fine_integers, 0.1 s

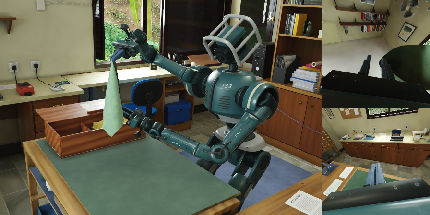R 610 -147 515, 85 39 -36, 44 -89 7, 2. L 565 -191 268, 56 -73 40, 79 61 0, 29. Base. Camera 1230 1089 764, -55 -77 -32, -82 57 3
61040,-14665,51512,-23542,-6091,-16497,170,56492,-19093,26757,5291,10726,-8067,2880,0,0,0

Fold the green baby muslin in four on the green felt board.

61035,-14676,51498,-23533,-6098,-16489,0,56002,-19359,27128,5593,10900,-8222,2880,-1,-22,0
